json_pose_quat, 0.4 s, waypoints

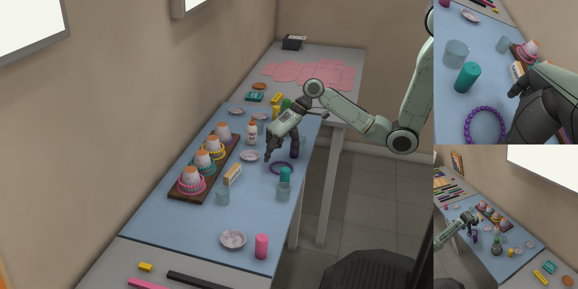R 496 123 885, 1 1 -100, 63 78 2, 69, tips 19 -4 148, 19 116 150, 8 52 90, -13 48 79. Base. Camera 151 1353 1699, 38 -77 -52, -90 -44 -1
{"arm": {"position": [0.496, 0.123, 0.885], "rotation": [0.004, 0.333, 0.943, 0.007], "gripper": 0.069, "thumb": [0.019, -0.004, 0.148], "index": [0.019, 0.116, 0.150], "middle": [0.008, 0.052, 0.090], "ring": [-0.013, 0.048, 0.079]}, "base": [0.000, 0.000, 0.000]}

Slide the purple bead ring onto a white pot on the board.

{"arm": {"position": [0.489, 0.121, 0.836], "rotation": [0.001, 0.333, 0.943, 0.005], "gripper": 0.070}}
